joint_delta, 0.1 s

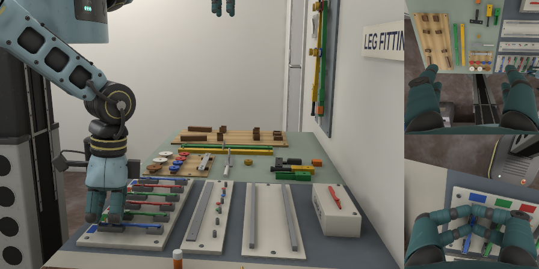R joints 47 84 -96 117 61 -54 -58, 267 -364 9, -8 -1 -100, -21 98 0, 0, tips 19 -7 109, 19 7 109, -19 8 109, -19 -8 109. L joints 114 39 -92 102 -69 99 -25, 434 124 409, 0 0 -100, 0 -100 0, 112, tips 19 66 131, 19 -66 131, -19 -66 131, -19 66 131. Torso joints 800. Base. Camera 515 -957 316, -13 97 -23, 99 13 -1

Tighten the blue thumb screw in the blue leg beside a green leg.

R479498524498530517855500t500501500i500499499m500498499r500502499 B500500500
